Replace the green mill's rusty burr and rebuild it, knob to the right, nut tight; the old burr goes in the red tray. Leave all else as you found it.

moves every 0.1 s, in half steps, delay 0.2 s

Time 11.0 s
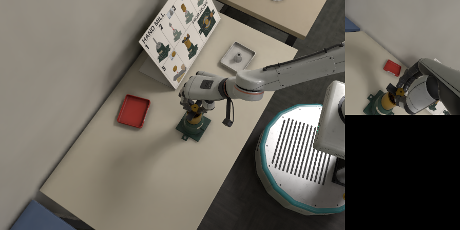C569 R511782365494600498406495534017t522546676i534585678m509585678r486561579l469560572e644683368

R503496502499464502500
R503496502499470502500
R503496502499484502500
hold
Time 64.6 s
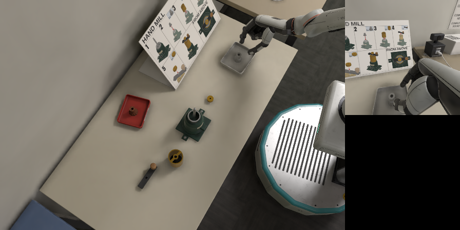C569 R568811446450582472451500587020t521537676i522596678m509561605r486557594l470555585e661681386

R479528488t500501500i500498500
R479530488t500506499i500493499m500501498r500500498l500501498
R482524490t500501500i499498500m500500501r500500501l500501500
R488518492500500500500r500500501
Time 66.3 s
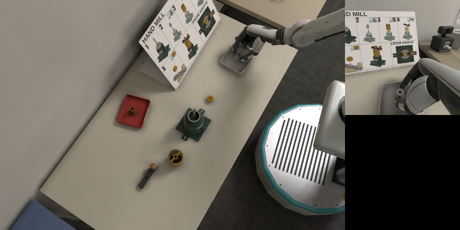C569 R561821442451582472451500587010t521543676i522589678m509561606r486557594l469556584e652684393

Ri500496500
Ri500495500
Ri501495500
Rt500503500i500497499m499500499r500500499
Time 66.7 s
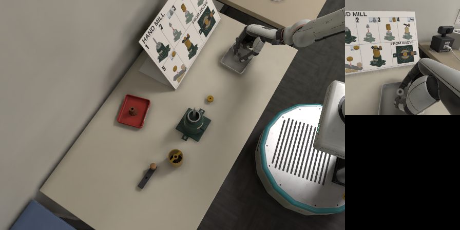C569 R561821443451582472451500587010t521541676i522584678m509561606r486557594l469556584e652684393

Rt501508498i501494497m500500496r500501497l501500498
Rt501514497i502490496m500499495r500500496l501501496
Rt501515496i502488496m500500495r500500496
Ri502488496m500500495r500500496l501501496
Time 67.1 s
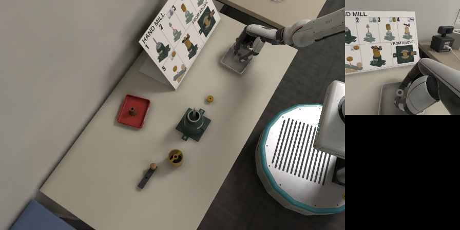C569 R561821442451583472451500587006t521544676i523581677m509561602r486557591l470556582e652684393

Ri502487496m500500495r500500496l501501497
Rm500500496r500501496l501501497
Rm500500496r500501496l500501497
Rm500500496r500501496l500500497
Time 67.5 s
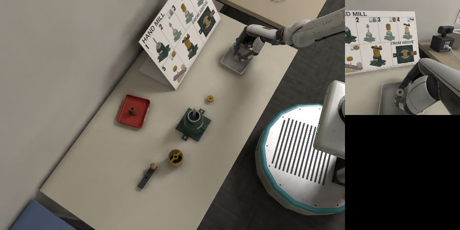C569 R561821443451582472451500587006t521544676i523581678m509562596r486558586l470558578e652684393

R501494498m500500496r500501496l500500497
R501478498m500500496r499501496l500501497
R501456498
R501428498m500501497r499502498l500501498
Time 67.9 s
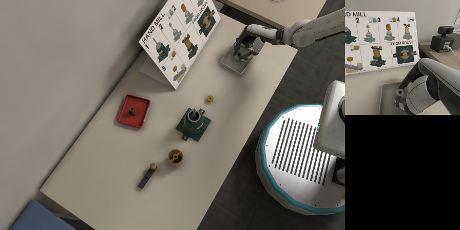C569 R561819442451582472451500587006t521544676i523581678m509562592r486559582l470558574e653683391

R501414498
R499418497
R497436493
R495440494500500500500
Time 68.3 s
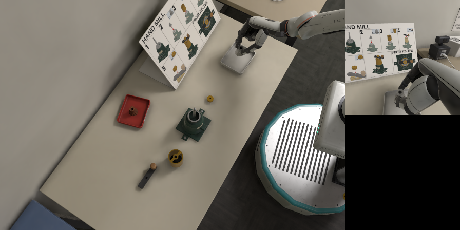C569 R561803442451582473451500587006t521544676i523581678m509563590r485560580l469559572e663679380

R494440491
R491444484
R489446480499502502500
R486446481
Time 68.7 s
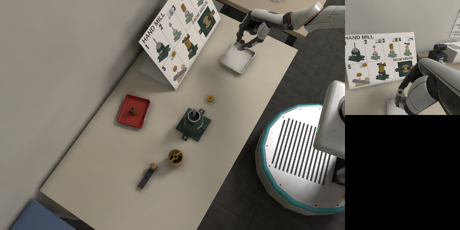C569 R560791440451583473451500587006t521544676i523581678m509563589r485560580l469559572e671678373

R486446478
R482452470498500499500
R479456464498502499500
R476458464t503513497m500501499r500501499
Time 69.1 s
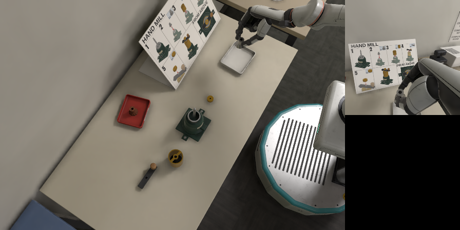C569 R556779433450582473453500588006t521544676i523581678m509563589r485560580l469559572e677678367

R476458461499502502500
R473466457499502502500
R473476455500502500500
R470478455500502500500
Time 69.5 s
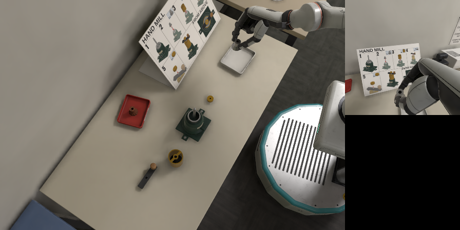C569 R550771425450582474454500589007t522544676i523581678m509564589r486561579l469559572e682679365

R470478455499502502500
R469484450497502501500
R469490447497502501500
R467494446499504502500
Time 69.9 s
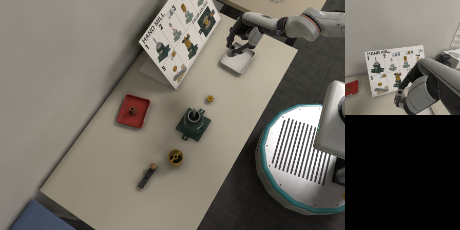C569 R544768416449583475456500590007t522544676i523581678m509564589r486561579l469559572e683679366

R464494443
R456496430497504501500
R444498413497504501500
R437500401499506502500
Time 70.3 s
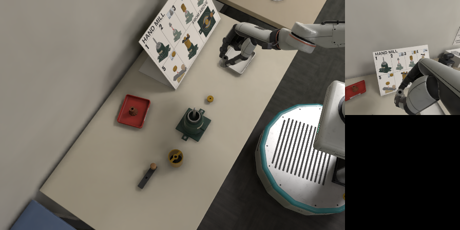C569 R536767403448582476459500591007t522544676i523581678m509564589r486561579l469559572e680679369

R433498396499506502500
R431498392499506502500
R435498397497506501500
R445506411497504501500
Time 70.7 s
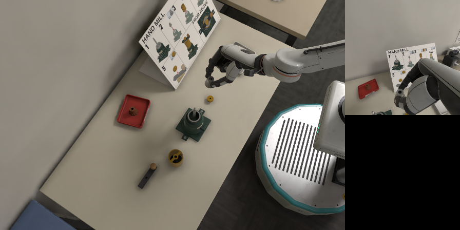C569 R521767381447582480464500593007t522544676i523581678m509564589r486561579l469559572e667678370

R459518433499502502500
R477524462
R492524487
R502516501
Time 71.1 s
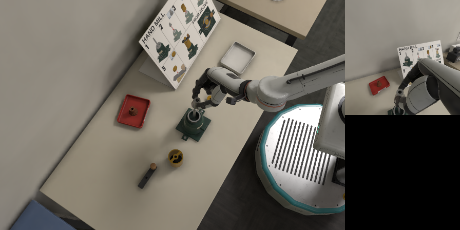C569 R511771366447582482467500594007t522544676i523581678m509564589r486561579l469559572e655680367

R505508503
hold
hold
hold
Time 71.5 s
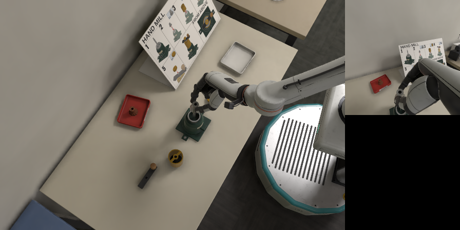C569 R511773366446582481466500594007t522544676i523581678m509564589r486561579l469559572e654680366

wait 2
R504496505500502500500
hold
Rt501514496
R502498501
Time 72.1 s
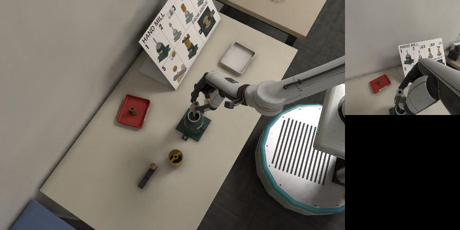C569 R512773366446582481467500594007t522544676i523581678m509564589r486561579l469559572e654680367

hold
R502500501
R502506501
R503512499
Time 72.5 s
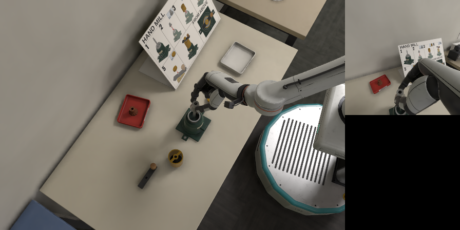C569 R511774366446582481467500594007t521544676i523581678m509564589r486561579l469559572e654680366

R503516499
R502518501
R503518502
R503514502
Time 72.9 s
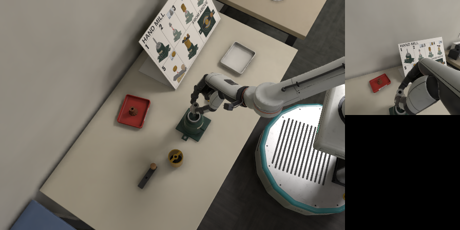C569 R511777366446582481467500594007t521544676i523581678m509564589r486561579l469559572e652681366

R501506498
R501502498
R504502498
R507502500
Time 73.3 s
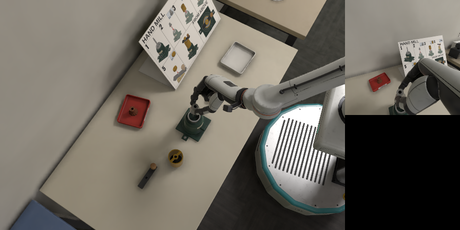C569 R511779366446582481467500594007t521545676i523581678m509564589r486561579l469559572e651681366

R506502502
R505502503
R502502504
R499500504
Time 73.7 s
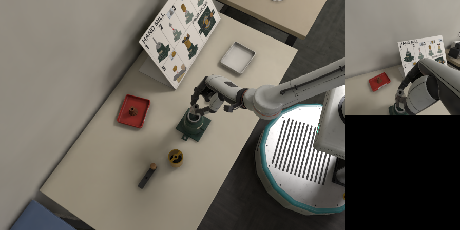C569 R512780366446582482467500595007t520545676i523581678m509564589r486561579l469559572e651681366

R498500503
R498500499t504514497
hold
R502498497
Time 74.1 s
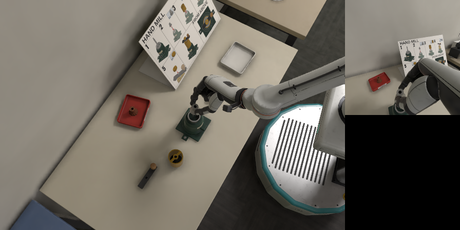C569 R511781366446582481467500594007t521544676i523581678m509564589r486561579l469559572e650681366

R506498499
Ri501488496
hold
R503498502
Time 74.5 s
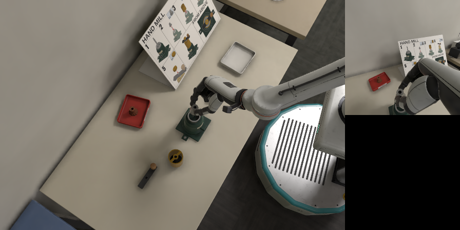C569 R511781366446582482467500594007t521545676i523582678m509564589r486561579l469559572e650681366

hold
hold
R503512499
R503526499
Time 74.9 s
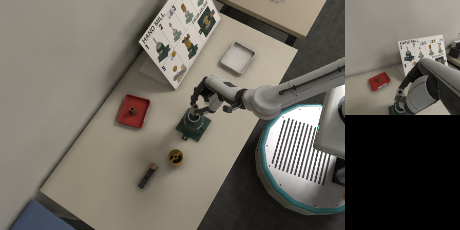C569 R511781366446582481467500594007t521545677i522582678m509564589r486561579l469559572e650681366

R503536499
R503538499
R503542499
R503542499
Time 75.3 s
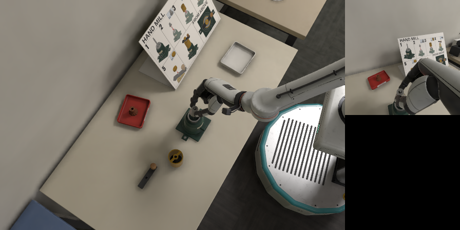C569 R511788366446582482467500595006t522546676i522583678m509564589r486561579l469559572e647682365

R503540499
R503536499498500499500
R503528499
R503518499
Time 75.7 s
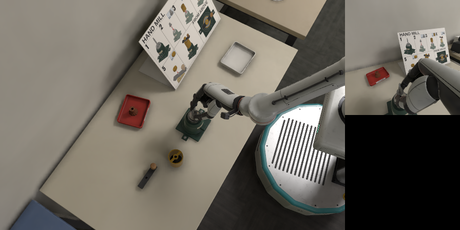C569 R511797366446582481467500595006t522546676i522583678m509564589r486561579l469559572e642684364

R504508498
Rt501512496
hold
hold
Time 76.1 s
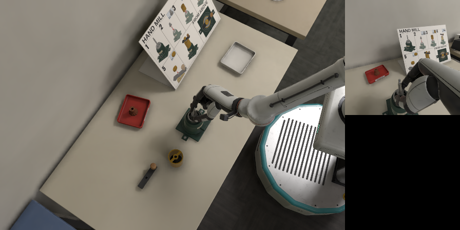C569 R511799366446582481467500595006t522546676i522583678m509564589r486561579l469559572e640685364

Rt501506499i501493498
R503498499t501500500i500499500
Rt501499500i500501500
Rt501498500i500501500
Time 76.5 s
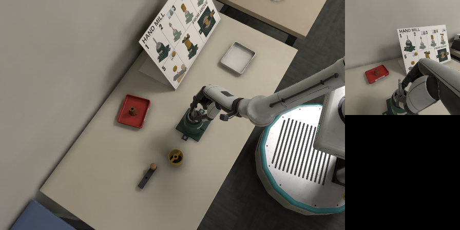C569 R511799366446582481467500595007t522546676i522584678m509564589r486561579l469559572e640685364

Rt500498500i500501499
Rt500497500i500502499
Rt499496500i499507499m500498506r500500504l501498504
Rt499498500m500499506r500498505l500498504
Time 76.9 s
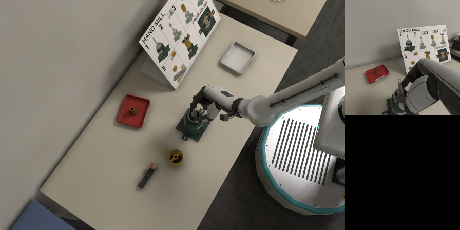C569 R511799366447582481467501594010t522543676i522587678m509564589r486561579l469559572e640685364

R502494501t499498500m499499511r500497510l501497508
R503480502t500494500i500507500m499499508l501498506
R503460502t500488500i500510500m499501506r500500505l501500505
R503434502t500484500i500514500m500500503r500500503l500500502
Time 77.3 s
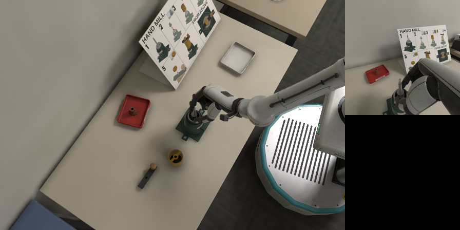C569 R511797366446582481467500594019t521538676i522596678m509561600r486558589l470556581e641684364

R501412498t500482500i500517500m500500503r500500503l500500503
R498404482500502500500m500500503
R492412455502506501500i500507500m500500503r500499502
R482446417500512500500m500500502l501500501
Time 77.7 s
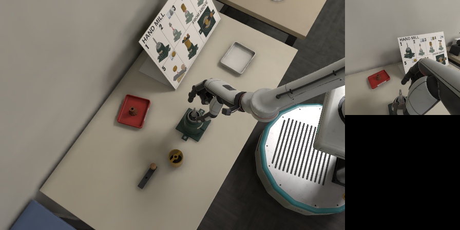C569 R511781364446582481468500595046t521520676i522613678m509562603r486558592l469556584e650682365

R471484387499518502500
R468522381499518502500
R471544390499516502500
R480574416499512502500
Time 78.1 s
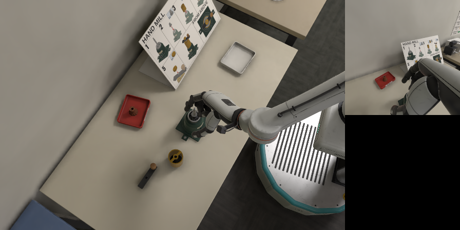C569 R505777341444582489481500598049t521518676i522615678m509562605r486557593l470556584e641685357

R487598442499508502500
R493604471
R497592486
R502568497
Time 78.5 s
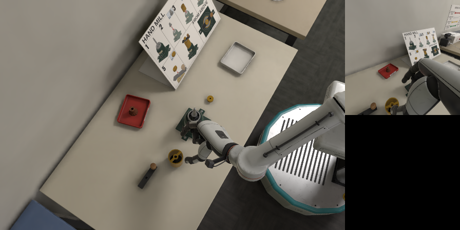C569 R502795330443582493487499599049t521518676i522615678m509562605r486557593l470556584e627695346

R503542499
R503520502
R503504502
hold
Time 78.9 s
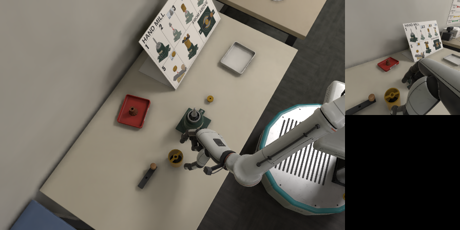C569 R502805330442581492486500599049t521518676i522615678m509562605r486557593l470556584e624698344

hold
R492510504t500502500i500498500
R480524508t500506500i500496500
R475534505500502500500t500502500i500498500
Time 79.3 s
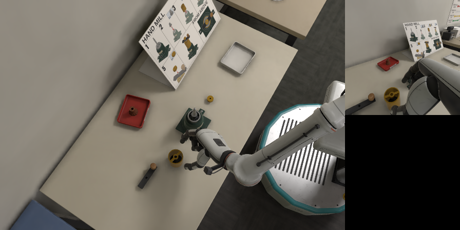C569 R501807330443581492486500599048t521519676i522614678m509562605r486557593l470556584e623699343

R476534500
R481528499
R486520500
R489516498
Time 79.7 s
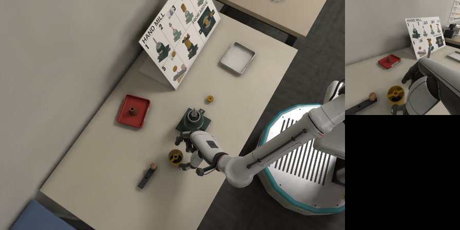C569 R495814330443582493487500599045t521520676i522613678m509562605r486557593l470556584e617705342

R491514499
R496508499
hold
hold
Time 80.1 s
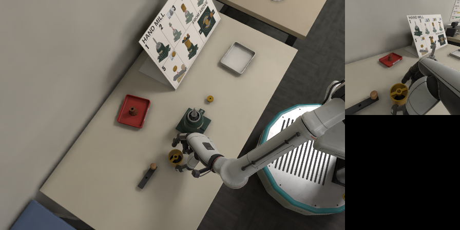C569 R493817330443582492487500599045t521520676i522613678m509562605r486557593l470556584e614707341

hold
hold
hold
R502496501
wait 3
Rt500504500i500495500
hold
Rt500504500
Rt500499500i500496500
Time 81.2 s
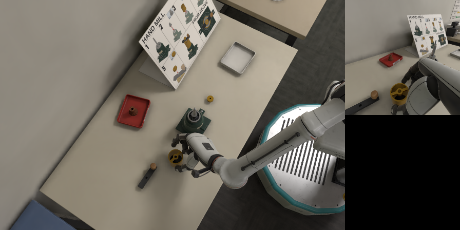C569 R493817330442581492487500599041t521523676i522609678m509562605r486557593l470556584e614707341

Ri500496500
Ri500496500
Ri500496500
Ri500496500
Ri499496500
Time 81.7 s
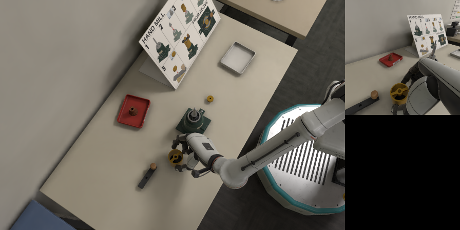C569 R493817330442581492487500599039t521522676i522603678m509562605r486557593l470556584e614707341

Ri499496500
Ri499496500
Ri500495500
Ri500495500
Rt500503501i500499500
Rt501509500i501493499m500500499r500500499l500500499
Rt501518498i502485496m500500496r500500496l500500496
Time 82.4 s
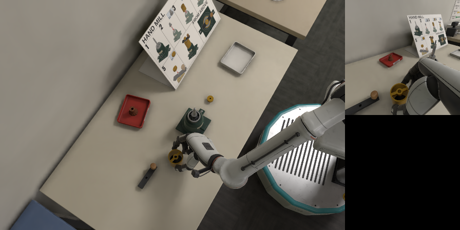C569 R493817330442581492487500599035t521523677i521598678m509562605r486557593l470556584e614707341

Rt502524496i503477494m500500495l501500496
Rm500500495r500500496l501501496
R502496501t502524496i503476494m500500495r500500496l501501496
Rm500500496r500500496
Rm500500496r500501496l500501497
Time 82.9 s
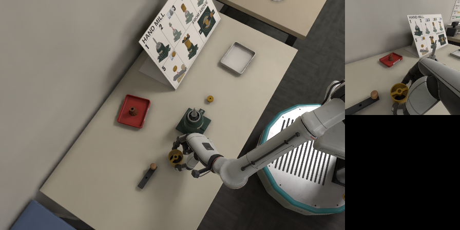C569 R493817330443581492487500599033t521525677i522597678m509562599r486557588l470557579e614707341

Rm500500496r500501496l500501497
hold
R503488499m500500496r500501496l500501497
R503472499
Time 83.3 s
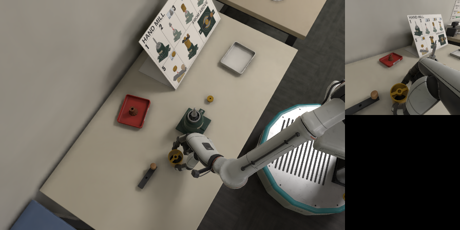C569 R493817330443582492487500599033t521525677i521597678m509562593r486558583l470558575e614707341

R502446501t502525495m500501497r499502498l500501498
R503418502
R505398503m500502498r499502499l500501499
R505388506
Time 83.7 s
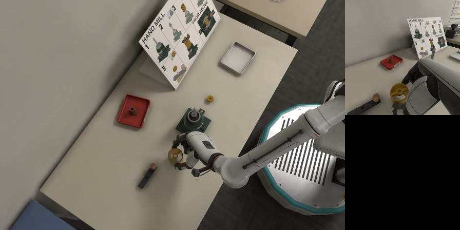C569 R493804330442581492487500599033t521525677i521597678m509563590r486559581l469559573e618703342

R508386513500498500500
R509382518
R517384529500496500500
R524390543500494500500
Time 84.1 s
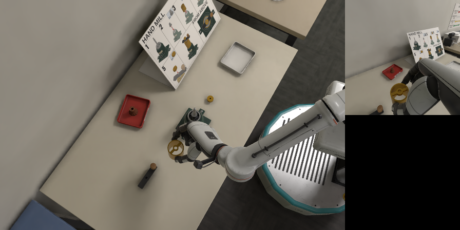C569 R494783332443581491485500599034t521525677i521597678m509564589r486560580l469560572e627695348

R534406567500490500500
R545434589500486500500
R554462605500484500500
R558484610502484501500
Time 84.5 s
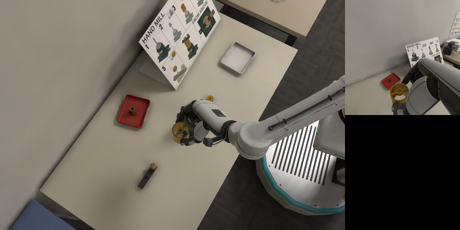C569 R502763348444582486476500597034t521525677i521597678m509564589r486560580l469560572e641685358

R549516595502488501500
R535554565500492500500
R519578535500496500500
R509580516
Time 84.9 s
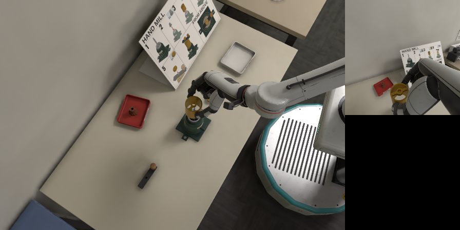C569 R511767364445581481467500595034t521525677i521597678m509564589r486560580l469560572e655680367

R503560502
R503542499
R503520499
hold
